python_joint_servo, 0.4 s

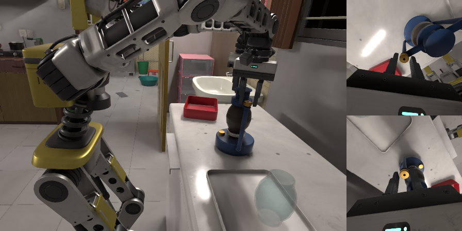R joints 125 13 -127 74 -49 78 163, 509 -83 206, 0 0 -100, -88 47 0, 29. L joints 112 13 -107 64 -66 90 -7, 532 71 207, 0 0 -100, -81 -58 0, 32. Torso joints 399. Base. Camera 239 -681 412, 7 92 -40, 100 -6 5
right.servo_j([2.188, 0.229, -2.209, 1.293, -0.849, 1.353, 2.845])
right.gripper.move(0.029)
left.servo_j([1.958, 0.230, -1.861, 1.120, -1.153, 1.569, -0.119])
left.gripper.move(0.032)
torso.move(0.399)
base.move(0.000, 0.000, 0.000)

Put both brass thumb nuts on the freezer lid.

right.servo_j([2.146, 0.256, -2.133, 1.293, -0.919, 1.392, 2.446])
right.gripper.move(0.000)
left.servo_j([1.979, 0.223, -1.901, 1.118, -1.117, 1.550, 0.303])
left.gripper.move(0.000)
